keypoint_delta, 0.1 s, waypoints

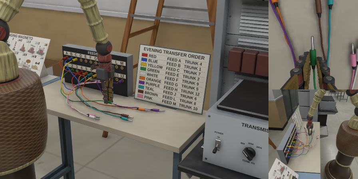R -145 743 1756, 3 100 -2, -56 0 -83, 12. Base. Camera 803, 0 36 93, 100 1 0

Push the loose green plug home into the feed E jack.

R491431512492499489505499509 B500500501
